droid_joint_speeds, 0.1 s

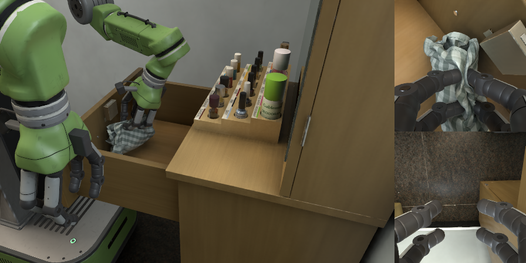R joints 24 -13 61 66 117 151 3, 453 -362 212, 0 0 -100, 0 100 0, 37, tips 19 -27 147, 18 27 147, -18 26 147, -18 -27 146. L joints -24 -12 55 45 73 -144 44, 339 12 90, -46 -8 -88, -70 65 30, 0, tips 18 11 146, 18 -5 144, -18 -1 140, -18 13 147. Torso joints 621. Base. Camera 725 -613 564, -24 78 -57, 95 30 1

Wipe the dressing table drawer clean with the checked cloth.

[0.00, 0.00, 0.00, 0.00, 0.00, 0.00, 0.00, 0.70, 0.000, 0.000, 0.000, 0.000, 0.000, 0.000, 0.000, 0.000, 0.000, 0.000, 0.000, 0.000, 0.04, -0.23, 0.41, -0.11, -0.24, -0.29, 0.50, 1.00, 0.000, 0.000, 0.000, 0.000, 0.000, 0.000, 0.000, 0.000, 0.000, 0.000, 0.000, 0.000, 0.000, 0.000, 0.000, 0.00]
